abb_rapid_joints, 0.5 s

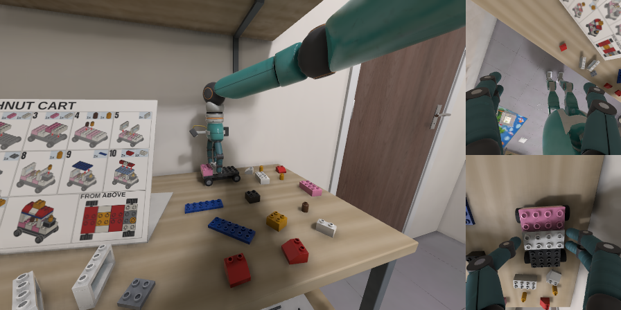R joints 88 68 -80 65 98 -77 43, 583 -406 57, 0 1 -100, 89 -46 0, 72, tips 0 -45 145, 12 44 146, -12 44 146. L joints 111 70 -59 98 110 -110 149, 457 220 340, 0 0 -100, 0 -100 0, 126, tips 0 75 145, 12 -74 147, -12 -74 147. Torso joints 449. Base. Head -46 15. Camera 170 -67 239, 67 -69 -27, -72 -70 0
T_ROB_R: MoveAbsJ [88.3,67.6,-80.2,64.5,98.1,-76.8,42.7], vmax, fine, tool0;
T_ROB_R: g_MoveTo 71.7;
T_ROB_R: Set_thumb [0.0,-45.0,145.4];
T_ROB_R: Set_index [11.5,43.8,146.3];
T_ROB_R: Set_middle [-11.5,43.9,146.4];
T_ROB_L: MoveAbsJ [111.1,70.5,-59.0,98.2,109.9,-110.4,148.5], vmax, fine, tool0;
T_ROB_L: g_MoveTo 126.1;
T_ROB_L: Set_thumb [0.0,75.1,145.4];
T_ROB_L: Set_index [11.5,-74.0,146.6];
T_ROB_L: Set_middle [-11.5,-74.1,146.5];
Set_torso [448.9];
Set_base [0.0,0.0,0.0];
Set_head [-45.9,15.4];

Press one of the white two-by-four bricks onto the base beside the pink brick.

T_ROB_R: MoveAbsJ [91.3,68.9,-82.0,65.3,99.7,-78.0,42.8], vmax, fine, tool0;
T_ROB_R: g_MoveTo 57.1;
T_ROB_R: Set_thumb [0.0,-35.6,145.4];
T_ROB_R: Set_index [11.5,34.3,146.3];
T_ROB_R: Set_middle [-11.5,34.4,146.4];
T_ROB_L: MoveAbsJ [111.3,70.5,-59.0,98.1,109.9,-110.5,148.6], vmax, fine, tool0;
Set_base [-0.1,0.0,0.0];
Set_head [-45.8,15.4];
